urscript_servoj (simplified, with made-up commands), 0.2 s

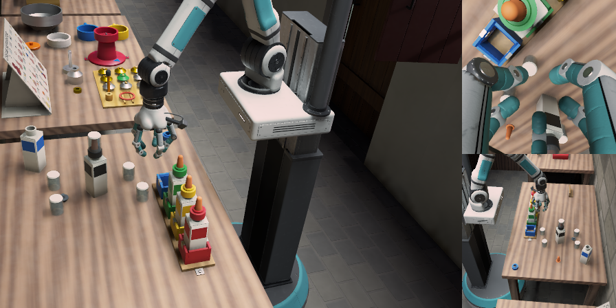R joints -19 16 126 1 37 27, 448 140 235, 0 1 -100, 99 -15 -1, 48, tips 0 -32 146, 30 -10 147, 19 26 147, -18 26 147, -30 -10 147. Torso joints 771. Base. Camera 737 1358 1093, -34 -75 -56, -94 34 11
servoj([-0.3383, 0.2847, 2.2078, 0.0137, 0.6504, 0.4773])
rq_move(178)
set_thumb([0.000, -0.032, 0.146])
set_index([0.030, -0.010, 0.147])
set_middle([0.019, 0.026, 0.147])
set_ring([-0.018, 0.026, 0.147])
set_little([-0.030, -0.010, 0.147])
set_torso([0.771])
set_base([0.000, 0.000, 0.0000])

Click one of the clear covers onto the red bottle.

servoj([-0.2433, 0.3455, 2.2109, 0.0071, 0.5818, 0.1428])
set_thumb([0.000, -0.032, 0.147])
set_ring([-0.019, 0.026, 0.147])
set_base([0.000, 0.000, -0.0001])
